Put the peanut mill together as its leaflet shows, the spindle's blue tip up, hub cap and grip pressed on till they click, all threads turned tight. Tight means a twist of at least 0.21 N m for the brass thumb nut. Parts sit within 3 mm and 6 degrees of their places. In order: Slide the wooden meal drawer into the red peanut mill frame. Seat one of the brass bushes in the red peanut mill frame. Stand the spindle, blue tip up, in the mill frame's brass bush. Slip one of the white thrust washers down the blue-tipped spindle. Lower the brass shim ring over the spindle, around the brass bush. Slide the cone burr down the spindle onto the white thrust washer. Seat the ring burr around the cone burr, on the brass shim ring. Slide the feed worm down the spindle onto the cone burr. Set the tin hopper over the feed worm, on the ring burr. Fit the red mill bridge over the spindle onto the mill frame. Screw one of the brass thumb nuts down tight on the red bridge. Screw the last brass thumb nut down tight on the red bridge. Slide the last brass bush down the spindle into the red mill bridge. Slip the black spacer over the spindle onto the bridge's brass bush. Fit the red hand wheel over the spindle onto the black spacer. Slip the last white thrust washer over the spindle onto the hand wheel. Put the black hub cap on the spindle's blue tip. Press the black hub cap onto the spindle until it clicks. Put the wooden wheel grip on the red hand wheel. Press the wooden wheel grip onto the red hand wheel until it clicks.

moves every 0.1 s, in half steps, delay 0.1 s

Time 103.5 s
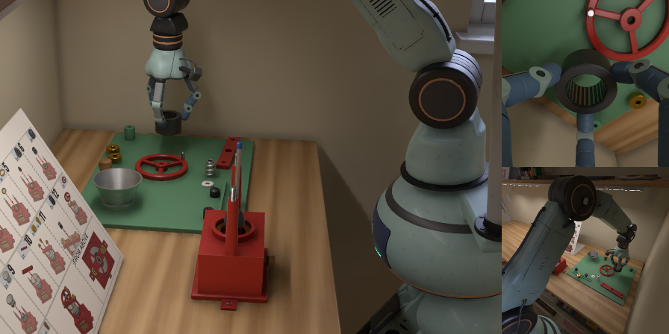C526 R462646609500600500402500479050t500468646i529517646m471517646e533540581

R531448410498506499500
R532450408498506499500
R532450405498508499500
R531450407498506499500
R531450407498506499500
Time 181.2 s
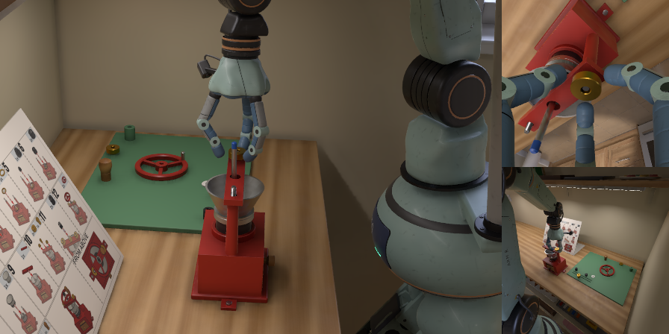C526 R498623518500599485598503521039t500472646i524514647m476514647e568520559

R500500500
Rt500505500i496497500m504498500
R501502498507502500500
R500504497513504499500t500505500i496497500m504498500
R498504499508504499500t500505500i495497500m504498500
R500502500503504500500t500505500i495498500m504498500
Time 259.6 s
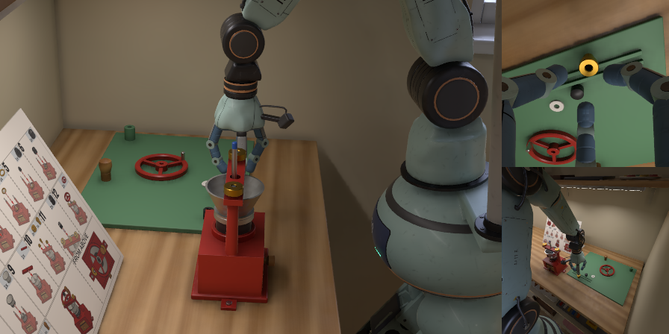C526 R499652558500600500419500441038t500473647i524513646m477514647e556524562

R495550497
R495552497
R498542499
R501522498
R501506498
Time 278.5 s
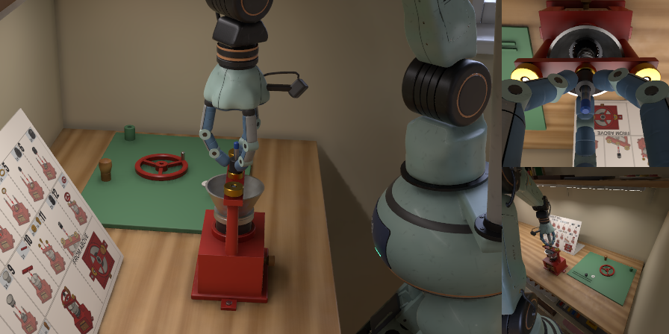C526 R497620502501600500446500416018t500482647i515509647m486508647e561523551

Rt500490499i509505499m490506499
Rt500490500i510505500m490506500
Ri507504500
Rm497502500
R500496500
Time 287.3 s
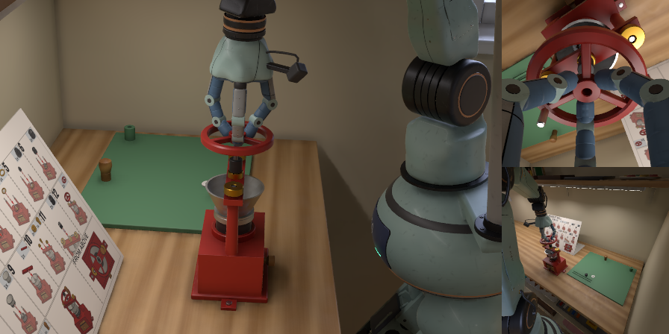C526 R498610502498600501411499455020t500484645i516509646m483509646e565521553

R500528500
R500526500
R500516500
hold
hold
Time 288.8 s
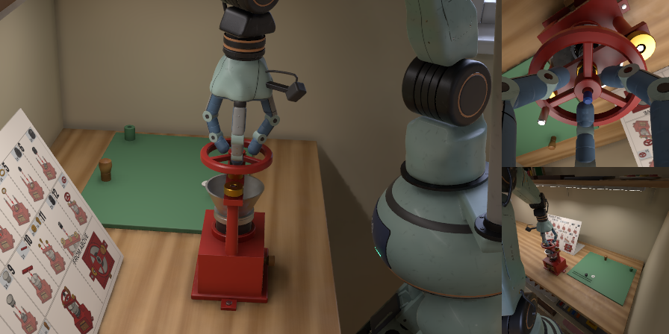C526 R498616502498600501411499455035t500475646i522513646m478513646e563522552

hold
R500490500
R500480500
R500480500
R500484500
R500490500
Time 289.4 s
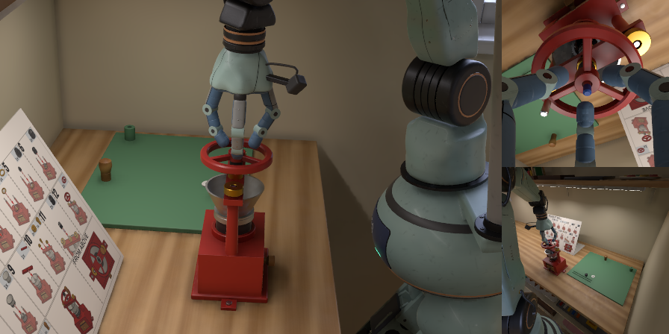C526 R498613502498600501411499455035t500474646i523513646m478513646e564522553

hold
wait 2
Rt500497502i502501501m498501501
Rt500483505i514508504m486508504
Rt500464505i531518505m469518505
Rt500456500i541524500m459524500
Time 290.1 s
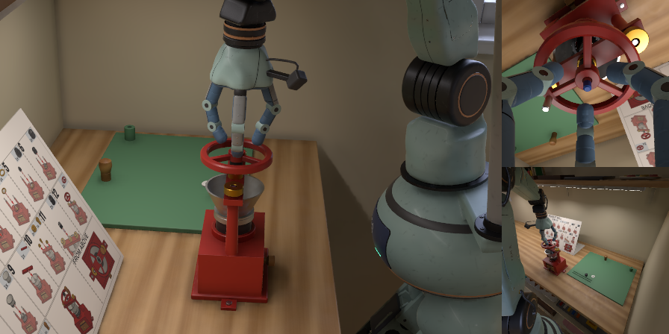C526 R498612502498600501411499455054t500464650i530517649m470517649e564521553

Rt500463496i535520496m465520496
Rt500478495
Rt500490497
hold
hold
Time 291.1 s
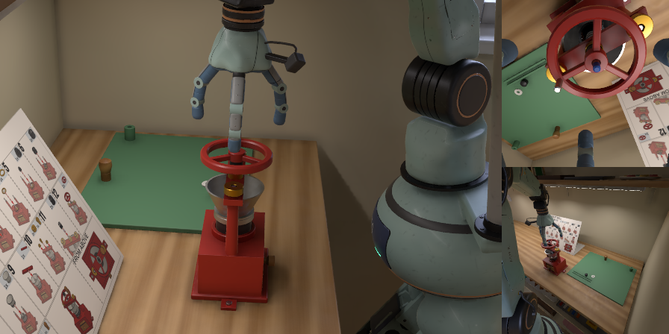C526 R497605510498600500411498455123t500431647i560535647m440535647e568520557

R481496601501500498500t500505500i490495500m510494500
R481512601t500505500i490494500m511494500
R482524600t500506500i489494500m511494500
R482532600t500507500i490494500m511494500
R483538595501500498500t500508500i490494500m511494499
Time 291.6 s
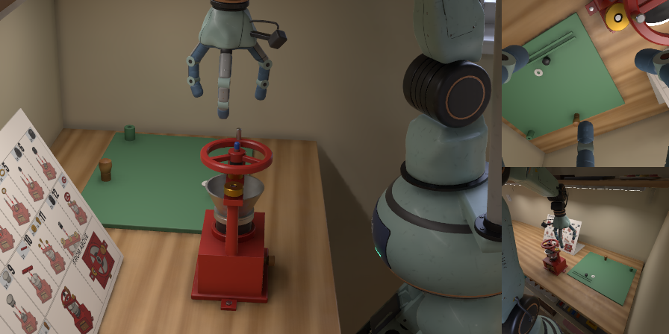C526 R492607535499600500411499455096t500439646i547527647m454527646e571519561

R482544592t500509500i490494495m511494495
R483552591t500509500i490494492m510494491
R484558589t500509500i488493487m511493488
R484564582500500500500t500511495i489494490m510494491
R485570577t500512492i492495494m503498495
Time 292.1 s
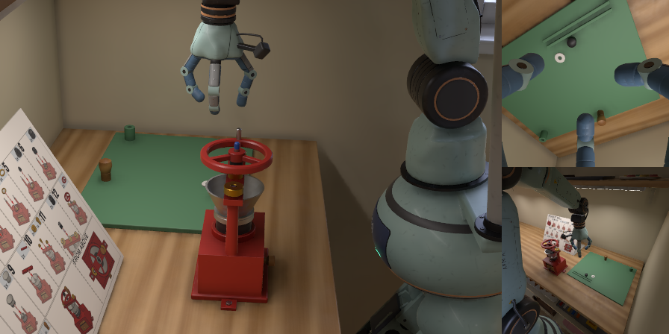C526 R488621560500600500411500455060t500453646i529517636m471517636e567520563

R485576570t500512489i497498498m503498498
R489582561t500513491i498499500m503498500
R491586548m501500500
R493586534t500506501i491495496m508495496
R496572519t500494504i499500500m501500500
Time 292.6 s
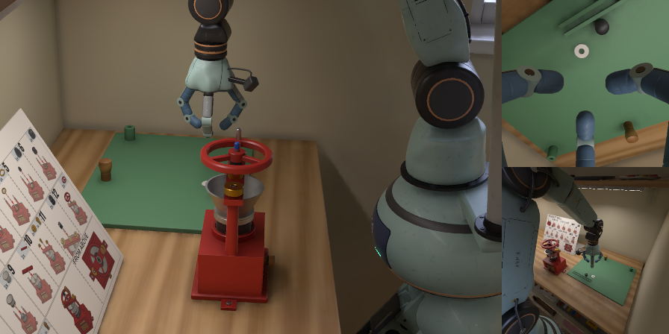C526 R484645577500600500411500455037t500472634i522513632m477513632e550527568

R500548507t500498499
R500524503t500500497
R502508501500500500500t500512493i494496496m507496496
R500500500t500518490i482489487m518489487
Rt500501500i502501501m498501501
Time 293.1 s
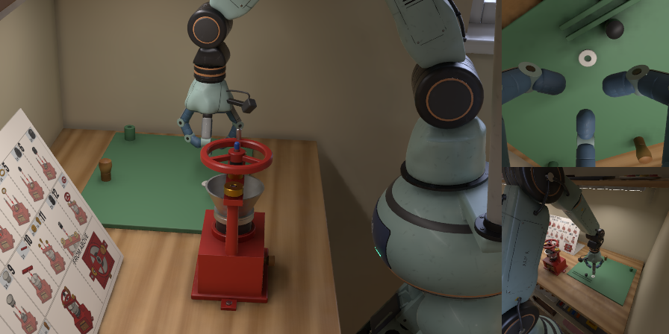C526 R484652578500600500411500455021t500480629i515509628m485509628e546529568

R500504500
R501524498t500491505
R500548497
R498568496
R500572497
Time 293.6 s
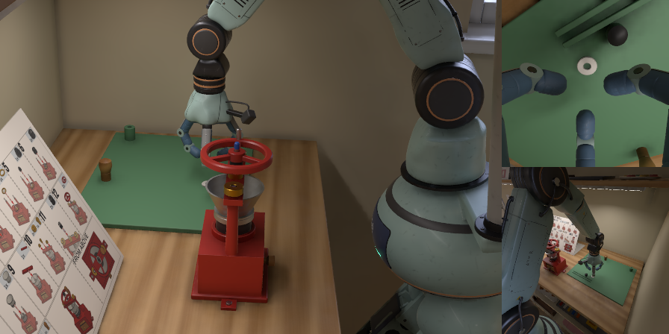C526 R484662578500600500411500455037t500474633i523513633m477513633e539533569

R500558497
R500538500
R500518500
hold
hold
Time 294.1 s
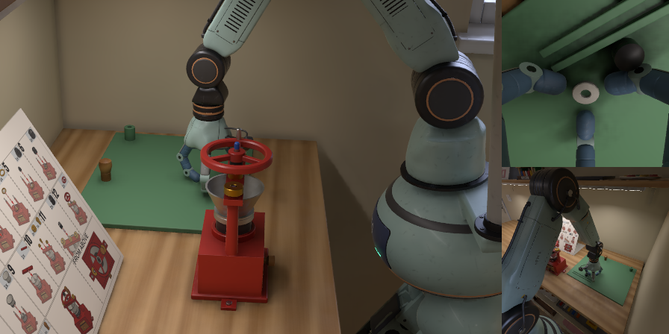C526 R484671577500600500411500455037t500473633i523513633m477514633e533537570

Rt500506500i496497500m504497500
hold
Rt500505500i495497500m504497500
Rt500503500i495498500m505498500
Rt500503500i495498500m505498500
Rt500503500i495497500m505498500
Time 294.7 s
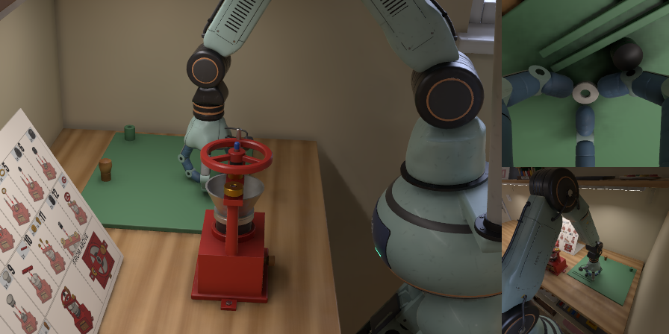C526 R484671577500600500411500455022t500481633i516510633m483510633e534537570

Rt500504500i495497500m504497500
Rt500504500i495497500m504497500
Rt500500499i499499499m501499499
Rt500502498i496498497m504498497
Rt500503496i495497495m506497495
Rt500503497i495497496m505497496
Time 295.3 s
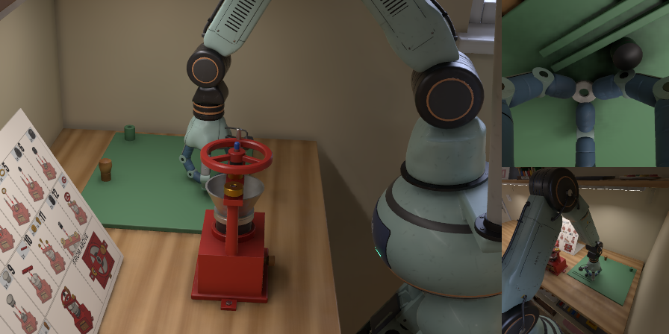C526 R484671577500600500411500455017t500482633i514508633m486508633e534537570

hold
Rm505497497
Rt500504498
R500498500
R501484498
R501466496500496500500
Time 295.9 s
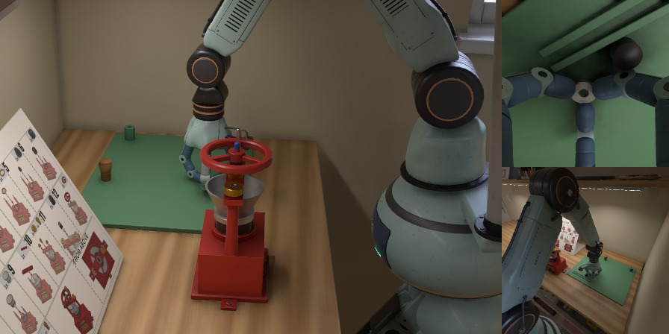C526 R484669577500600500411500455018t500482633i514508633m485508633e535536570

R504440481500492500500
R507420466500488500500
R509414452500486500500
R510416444500484500500
R510418436500484497500
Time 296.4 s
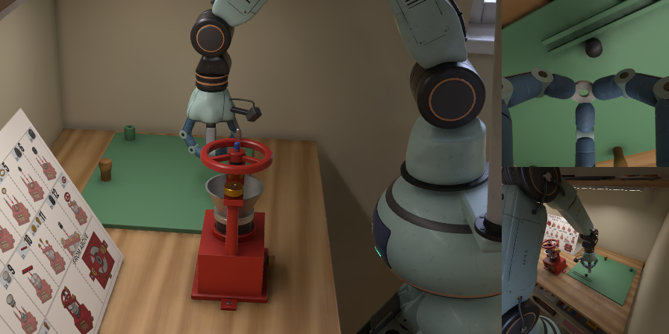C526 R486649567499600500417500445018t500482633i514508633m485508633e550527565

R512424433500486497500
R512426430500486500500
R513428429500486500500
R513432426498486499500
R512432423498484499500
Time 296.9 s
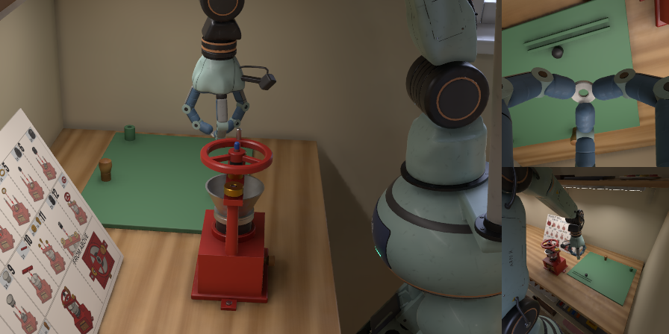C526 R489630550500600501424500435018t500482633i514508633m485508633e561522561

R513434421498484499500
R514436420498486499500
R516440418498486499500
R515442415498484499500
R515448413498484499500
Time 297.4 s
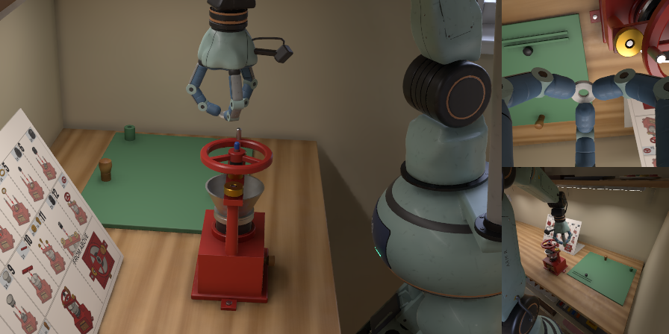C526 R493612528500600500434500425017t500482633i514508633m485508633e568520560

R516454411498486499500
R516470411500486500500
R514488417500488500500
R510512441498490499500
R505526472498492499500
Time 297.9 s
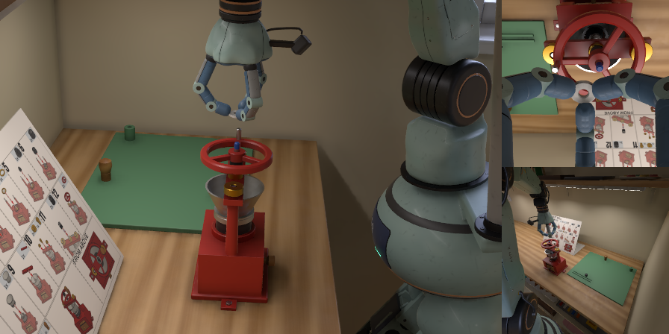C526 R498604504500600501445501417017t500482633i514508633m485508633e566521555

R503520492
hold
hold
R498518499497500500500
R497534498494500501500
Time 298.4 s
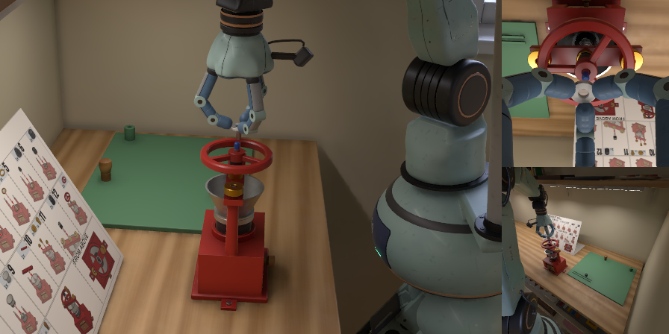C526 R498609502500600500447500415017t500482633i514508633m485508633e564521553

R497530498
R498520499
R500520500
R500522500
R500514500
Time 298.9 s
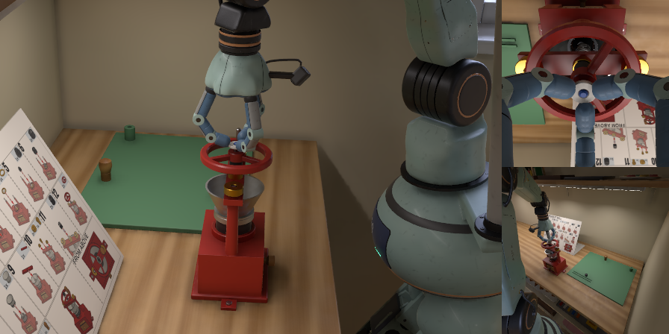C526 R498616502500600498447498415018t500482633i514508633m485508633e562522552

R500506500
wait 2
Rt500502499i498499498m503498498
R500500500t500499500i499500500m501500500
Rt500498500i502501500m498501500
Rt500495500i504502500m496502500
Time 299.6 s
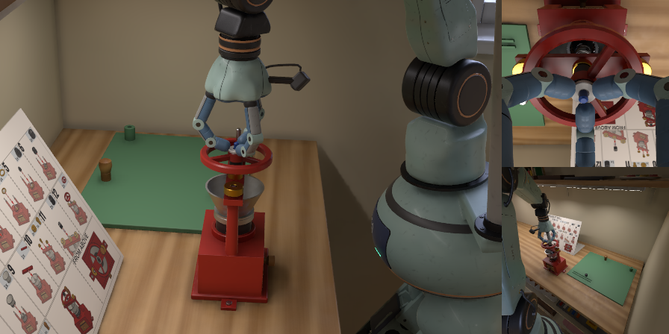C526 R498617502500600498447498415018t500481633i514508633m486508633e562522552

Rt500492500i509505500m492505500
Rt500494500
Rt500497500
hold
hold
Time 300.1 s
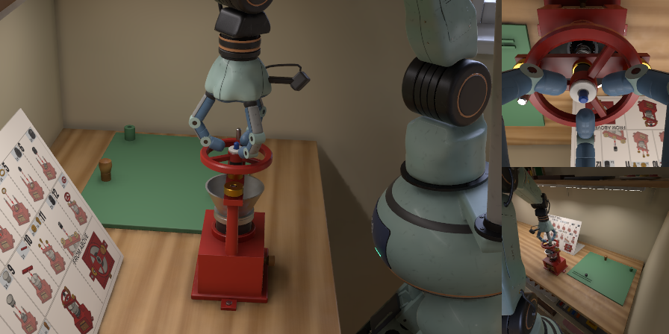C526 R498617502500600498447498415035t500474633i522512633m478513633e562522552

hold
R500494500
R500486500
R500476500
R500466500
R500468500
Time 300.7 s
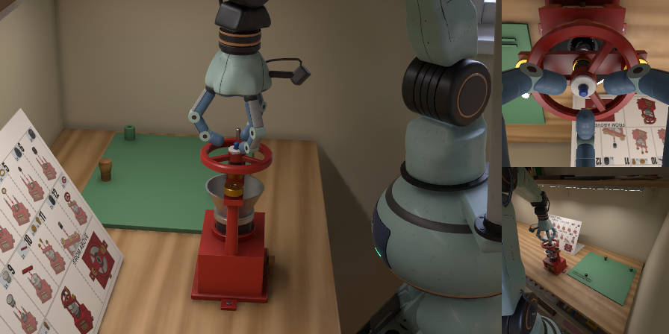C526 R498614502500600498447498415036t500474633i523513633m478513633e563522552

R500484500
hold
hold
Rt500498502i502501502m498501502
Rt500487510i512507510m488507510
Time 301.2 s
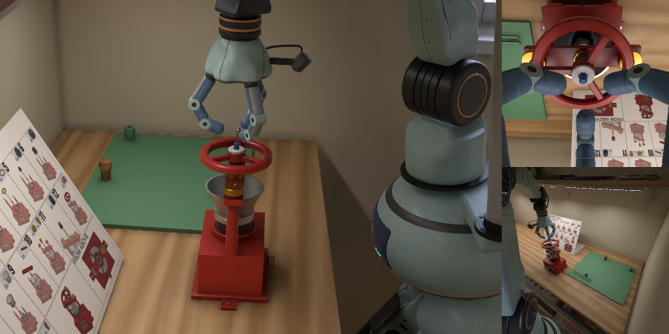C526 R498610502500600498447498415037t500473633i523513633m477513633e564521553

Rt500472515i530517516m470517516
Rt500459512i539523512m461523512
Rt500461504i535520503m465520503
Rt500473499i521513498m479512498
hold
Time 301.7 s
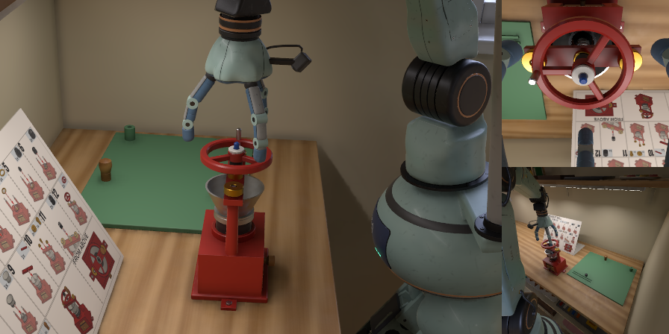C526 R498610502500600498447498415139t500423648i568539648m433539648e564521553

Rm496502499
Rt500498499
hold
R507488507t500512500i490494500m510494500
R520468521t500513500
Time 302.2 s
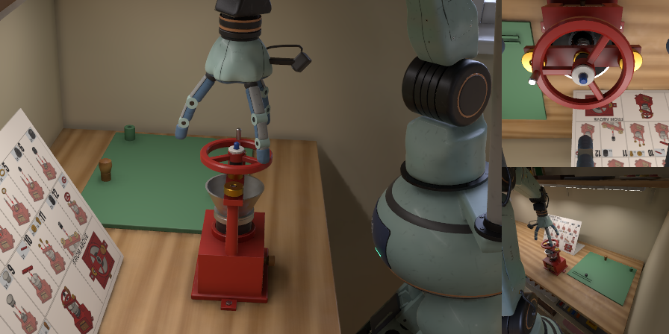C526 R498609502500600498447498415142t500421647i568540647m431540647e565521554

R528466547t500511499i491495499m509495499
R524484578t500506499i492495499m508495499
R513508597503500500500t500505500i491494500m509495500
R504528600t500505500i490494500m510494500
R495542594t500506500i490494500m510494500
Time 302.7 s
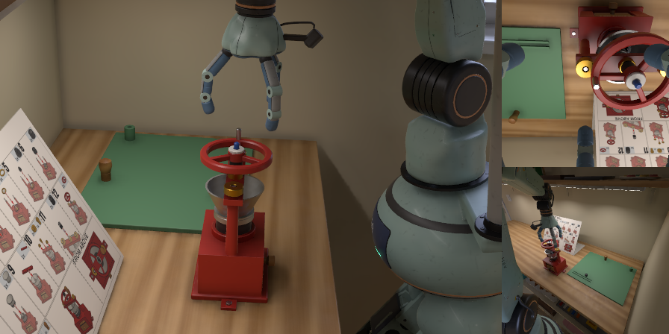C526 R503606520499600498447498415110t500435647i554531647m446531647e575518561

R492550592t500507500i490494500m510494500
R487556589t500508500i490494500m510494500
R484562586t500508500i490494500m510494500
R480566581t500508500i490494500m510494500
R478568577t500508500i489494500m510494500
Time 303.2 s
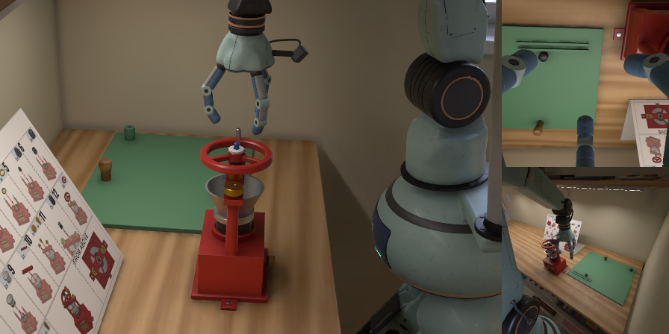C526 R500621545500600499447499415079t500447647i539522647m461522647e576518563

R475572575t500509500i489494500m511494500
R473576567t500512500i489494500m511494500
R467582558503500500500t500512500i489494500m511494500
R464582545t500512500i495497500m505497500
R467572530t500512500i495497500m505497500
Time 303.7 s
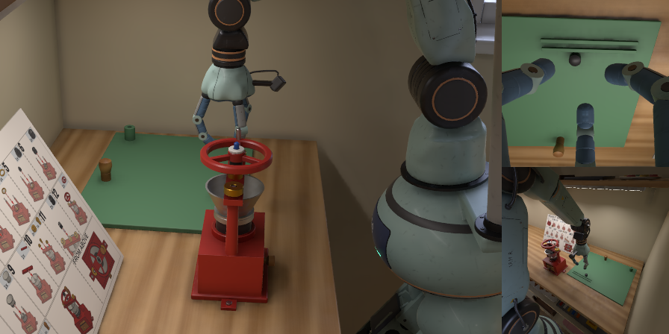C526 R492642563501600499447500415045t500463647i523513647m476514647e560522563

R474554513t500512500
R485534504t500504498i492495497m508496497
R493514500t500515493i478488488m522487488
Rt500505499i494497498m506497498
Rt500514495i487492492m514492492
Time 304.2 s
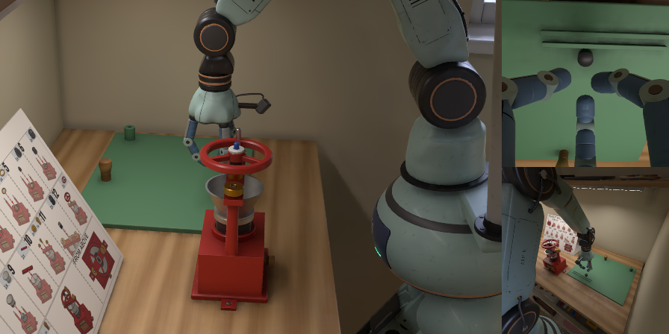C526 R487652566500600500447500415007t500482643i507504641m492504641e548527564

R500500500t500495504i513507506m488507506
R499512502
R499530502
R497546500
R498556499
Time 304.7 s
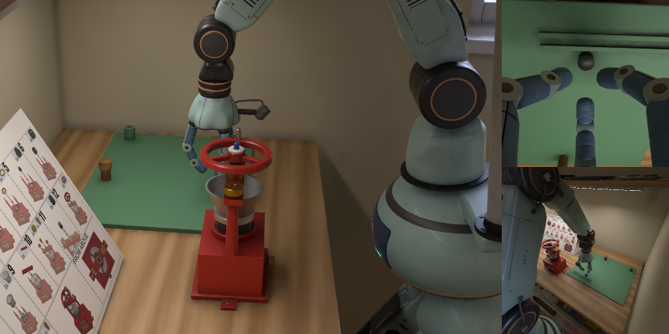C526 R487658566500600500447500415028t500477646i519511646m481511646e544530565

R500550500
R500536500
R500520500
hold
hold
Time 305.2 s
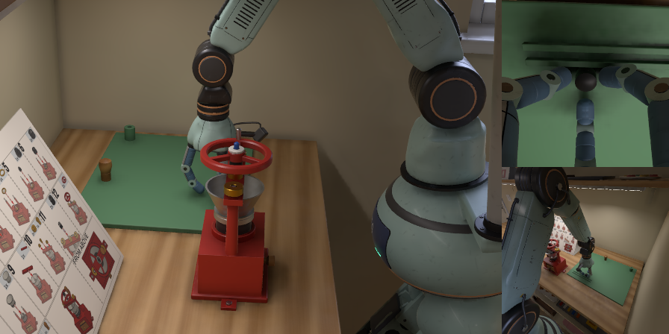C526 R487666566500600500447500415029t500477647i520511646m481511646e538534565

hold
Rt500505500i496498500m504498500
hold
Rt500505500i496498500m504498500
Rt500505500i496497500m504497500
Rt500500499i500499500m504498500
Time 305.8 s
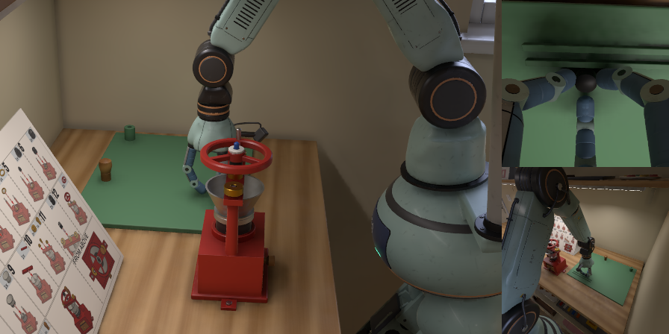C526 R487666566500600500447500415020t500482647i516510647m485509647e538534565

Rt500499500i501500500m504497500
Rm505498500
Rm505497500
Rm505497500
Rm505497500
